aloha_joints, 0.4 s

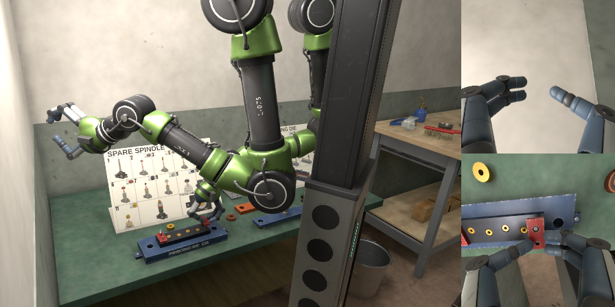R joints -41 -21 101 20 -41 151, 296 0 852, 2 4 -100, -50 -86 -4, 14, tips 0 -15 129, 12 16 131, -12 16 131. L joints 18 -20 139 1 -66 -1, 511 356 1235, 96 29 4, 4 2 -100, 32, tips 0 25 129, 12 -24 131, -12 -24 131. Torso joints 790. Base. Camera -244 798 1489, 46 -81 -37, -86 -51 4
[0.311, -0.353, 2.420, 0.010, -1.153, -0.015, 0.25, 0.000, 0.025, 0.129, 0.012, -0.024, 0.131, -0.012, -0.024, 0.131, -0.712, -0.368, 1.763, 0.344, -0.710, 2.627, 0.11, 0.000, -0.015, 0.129, 0.012, 0.016, 0.131, -0.012, 0.016, 0.131, 0.790, 0.000, 0.000, 0.000]

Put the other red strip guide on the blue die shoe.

[0.311, -0.354, 2.420, 0.010, -1.152, -0.015, 0.25, 0.000, 0.025, 0.129, 0.012, -0.024, 0.130, -0.012, -0.024, 0.131, -0.712, -0.356, 1.708, 0.363, -0.669, 2.604, 0.00, 0.000, -0.010, 0.126, 0.012, 0.011, 0.129, -0.012, 0.012, 0.129, 0.790, 0.000, 0.000, 0.000]
